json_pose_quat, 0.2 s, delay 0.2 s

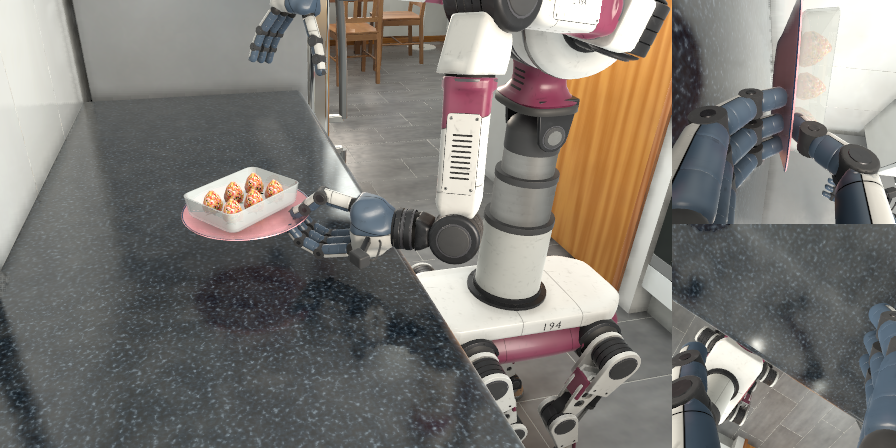R 570 -26 1154, 18 15 -97, 64 -77 1, 126, tips 0 -76 145, 23 74 147, 0 74 147, -23 74 147. L 615 330 1001, 86 -51 -7, 6 -3 100, 0, tips 0 10 144, 23 -6 145, 0 -6 145, -23 -6 145. Camera 742 1092 1417, -20 -85 -48, -97 23 1
{"right": {"position": [0.570, -0.026, 1.154], "rotation": [0.037, -0.933, -0.340, -0.113], "gripper": 0.126, "thumb": [0.000, -0.076, 0.145], "index": [0.023, 0.074, 0.147], "middle": [0.000, 0.074, 0.147], "ring": [-0.023, 0.074, 0.147]}, "left": {"position": [0.615, 0.330, 1.001], "rotation": [0.594, 0.634, 0.361, 0.339], "gripper": 0.000, "thumb": [0.000, 0.010, 0.144], "index": [0.023, -0.006, 0.145], "middle": [0.000, -0.006, 0.145], "ring": [-0.023, -0.006, 0.145]}}

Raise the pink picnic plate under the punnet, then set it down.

{"right": {"position": [0.569, -0.027, 1.154], "rotation": [0.037, -0.933, -0.340, -0.110], "index": [0.023, 0.073, 0.147], "middle": [0.000, 0.073, 0.147], "ring": [-0.023, 0.073, 0.147]}, "left": {"position": [0.621, 0.344, 0.967], "rotation": [0.561, 0.659, 0.379, 0.326], "thumb": [0.000, -0.017, 0.127], "index": [0.023, 0.003, 0.141], "middle": [0.000, 0.003, 0.141], "ring": [-0.023, 0.003, 0.141]}}
